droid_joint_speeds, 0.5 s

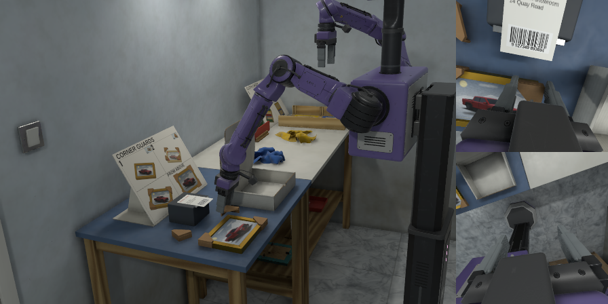R joints 152 58 71 112 8 -141 111, 354 -235 517, 0 0 -100, 0 -100 0, 94. L joints 116 -16 -17 95 -121 24 128, 546 274 63, 22 2 -97, 12 -99 0, 51. Torso joints 827. Base. Camera -304 1522 757, 52 -80 -31, -84 -53 -5

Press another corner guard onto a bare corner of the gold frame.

[0.00, 0.00, 0.00, 0.00, 0.00, 0.00, 0.00, 0.00, -0.09, 0.06, 0.04, -0.07, 0.00, -0.09, 0.02, 0.49, -0.001, 0.000, 0.000, 0.000]
